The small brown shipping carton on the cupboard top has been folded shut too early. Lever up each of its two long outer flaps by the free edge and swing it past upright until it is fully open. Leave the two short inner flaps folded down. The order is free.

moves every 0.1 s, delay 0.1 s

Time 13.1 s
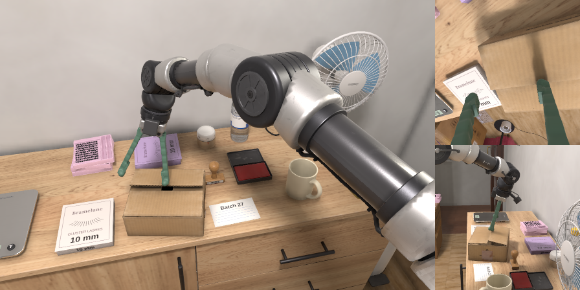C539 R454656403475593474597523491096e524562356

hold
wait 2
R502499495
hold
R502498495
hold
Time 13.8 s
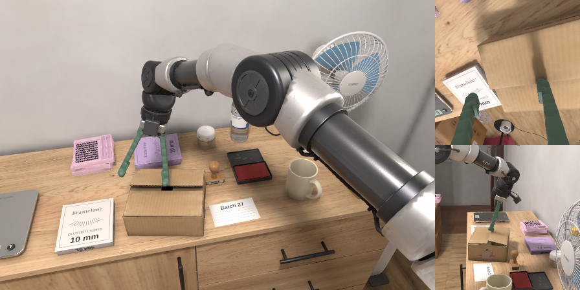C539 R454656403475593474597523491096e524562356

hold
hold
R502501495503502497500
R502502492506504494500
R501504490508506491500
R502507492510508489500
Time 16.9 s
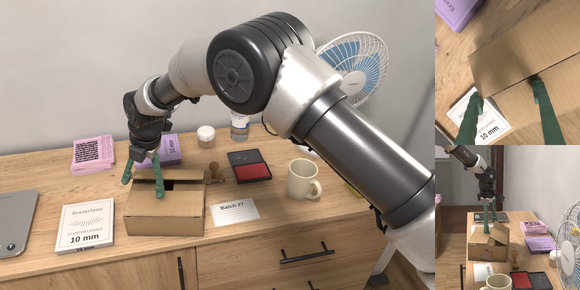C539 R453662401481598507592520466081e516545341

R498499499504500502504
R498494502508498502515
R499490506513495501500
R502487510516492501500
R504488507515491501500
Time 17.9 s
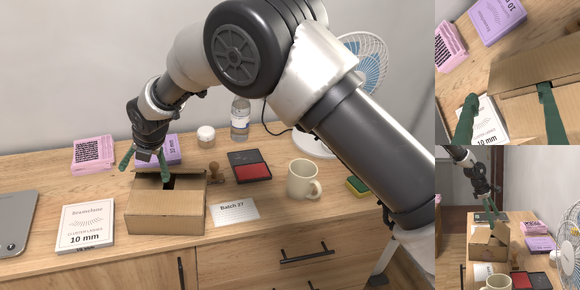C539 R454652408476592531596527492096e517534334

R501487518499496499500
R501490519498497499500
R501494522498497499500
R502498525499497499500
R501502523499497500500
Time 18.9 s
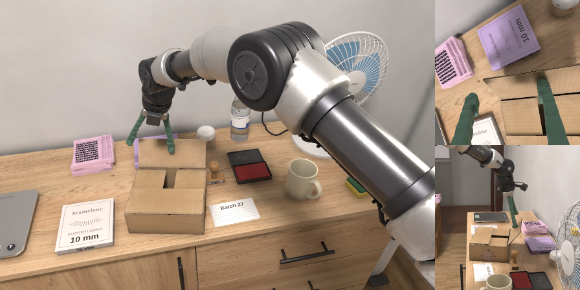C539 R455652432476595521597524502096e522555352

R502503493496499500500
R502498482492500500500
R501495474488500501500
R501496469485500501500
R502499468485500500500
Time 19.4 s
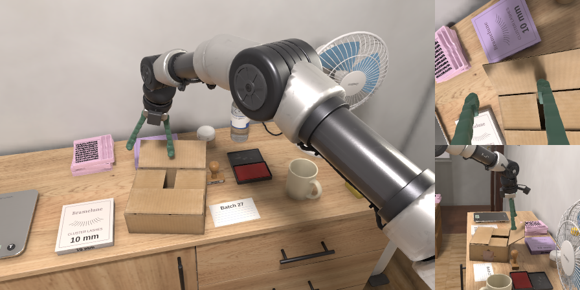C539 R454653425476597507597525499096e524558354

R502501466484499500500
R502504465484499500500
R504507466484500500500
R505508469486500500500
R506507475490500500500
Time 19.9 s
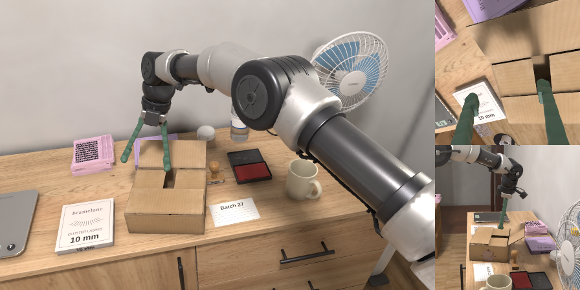C539 R453654411475595480597524493096e524567357

R506504482
hold
R504498492
hold
R503499493500500500500
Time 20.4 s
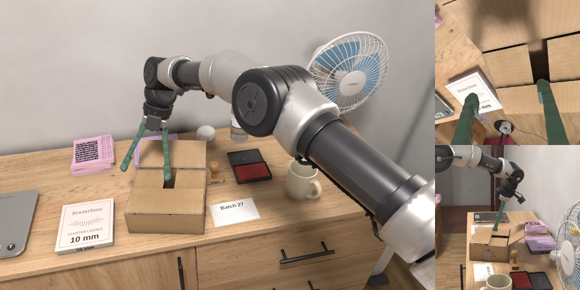C539 R454656407475593474597523491096e525568357

hold
R504499493
R504500494
R504508497501501502500
R504518497502502503500
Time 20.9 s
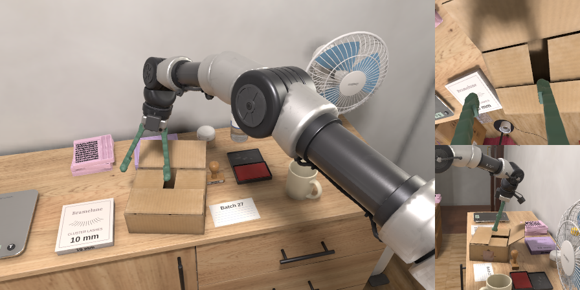C539 R454656407476593473597523491096e524569357

R504522496
R503520494
R503513491500500501500
R503503488499500501500
R503493490
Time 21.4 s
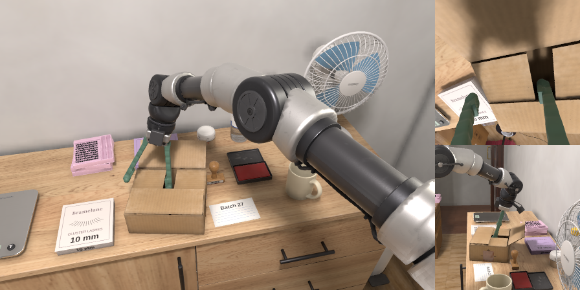C539 R454667407473593475596526490096e525572359

R502488492499500500500
R502482492
R502478490499500500500
R502476487
R501476483
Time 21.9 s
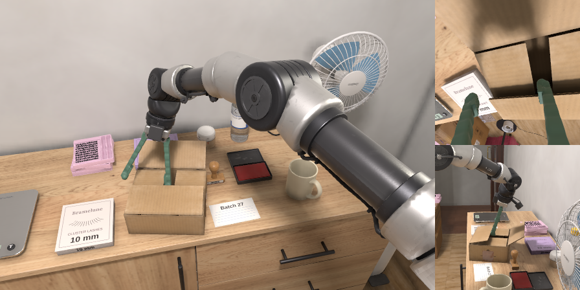C539 R454660405472592473596526490096e526565358

R501477480502500500500
R500479477505500500500
R500482472506500499500
R500487469505500497500
R499492467505500498500
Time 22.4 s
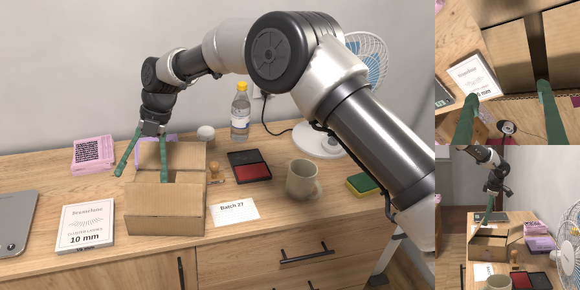C539 R454648392473594479596525491096e528540348

R499497468505499499500
R500502470505500499500
R500507473504500499500
R499510475504500500500
R499512479504500500500
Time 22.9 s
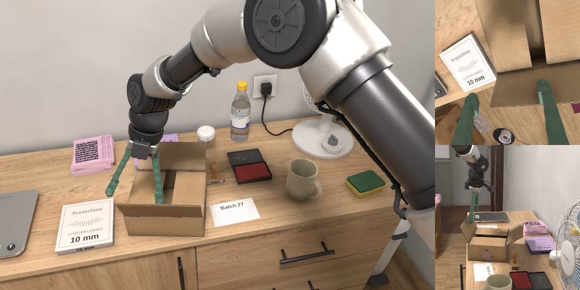C539 R453649377475596488597524494096e526529339

R501512484504500500500
R500510488504500500500
R500505493503500500500
hold
hold
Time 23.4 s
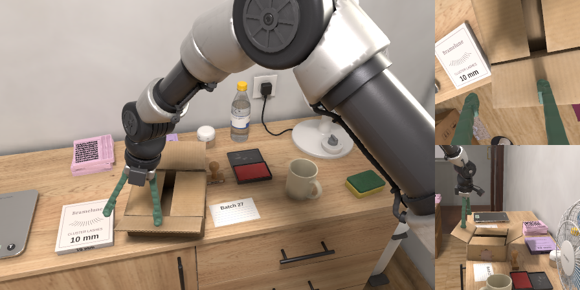C539 R453654371475597494597525495096e523528335

hold
R501489500
R501477501
R501467503
R501462504e509497505
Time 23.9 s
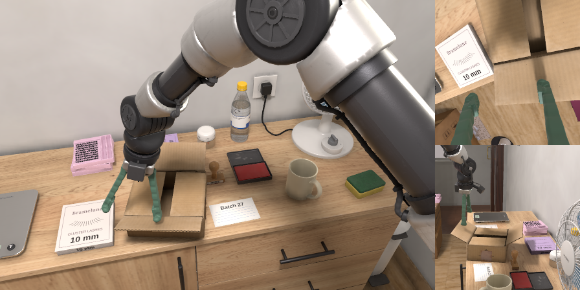C539 R453650371475597494597525495096e524525334

R501460504e509497505
R501462503e506499504
R500468502e503502506
R500477501
R501489500
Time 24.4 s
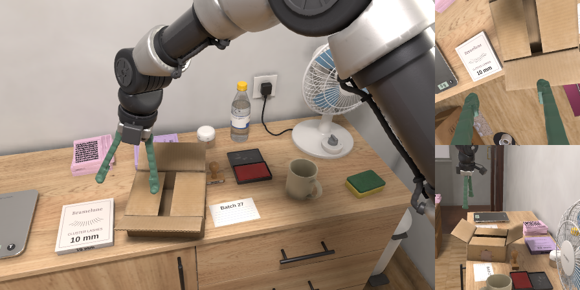C539 R453629374474597494597525495096e530517330

hold
hold
hold
hold
hold
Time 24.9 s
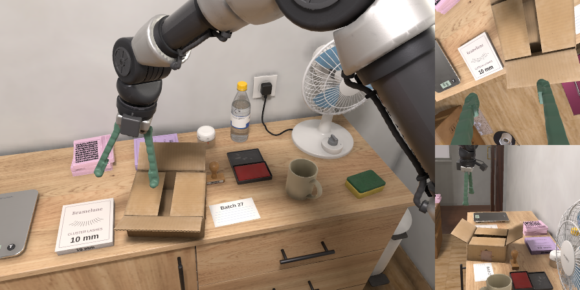C539 R453627375475597494597525495096e531516329

R500499498
hold
hold
hold
hold
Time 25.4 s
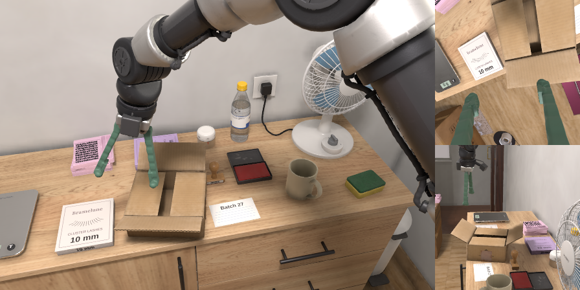C539 R453627375475597494597525495096e531516329

done
